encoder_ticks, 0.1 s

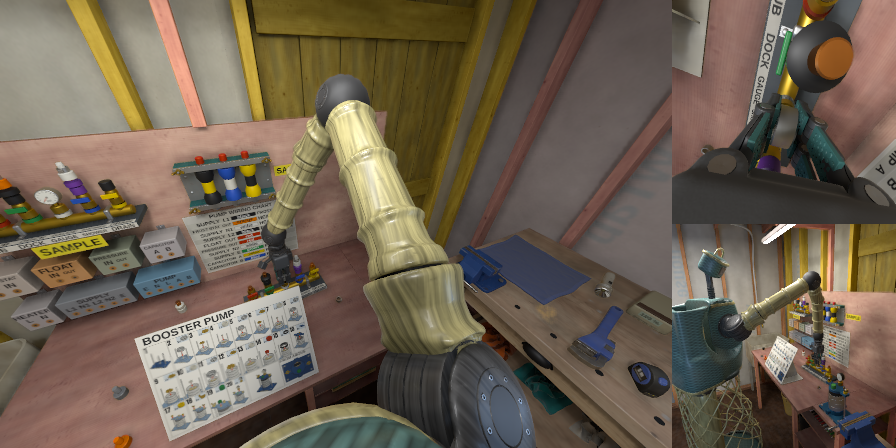R joints 128 31 5 107 -53 -29 -42, 680 -399 104, -1 -1 -100, 94 -34 0, 19. Torso joints 756. Base. Head -49 35. Camera 108 -68 821, 53 -62 -58, -76 -65 0
3500,2396,2104,3261,1442,1722,1566,19,756,0,0,2048,1488,2451

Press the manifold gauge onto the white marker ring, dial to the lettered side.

3501,2397,2105,3260,1443,1719,1564,56,757,0,0,2048,1488,2451
